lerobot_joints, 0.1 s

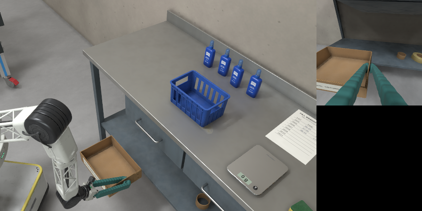R joints 11 58 128 122 58 -3, 877 138 385, 52 63 -58, 75 -66 -5, 3. Torso joints 183. Camera 1117 -842 1947, -5 73 -68, 99 11 4
{"j1.pos": 11.3, "j2.pos": 58.2, "j3.pos": 128.3, "j4.pos": 121.9, "j5.pos": 58.1, "j6.pos": -3.3, "grip.pos": 1, "t1.pos": 183.3}

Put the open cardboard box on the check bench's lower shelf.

{"j1.pos": 10.6, "j2.pos": 60.6, "j3.pos": 126.9, "j4.pos": 123.4, "j5.pos": 58.6, "j6.pos": -4.3, "grip.pos": 0, "t1.pos": 183.5}
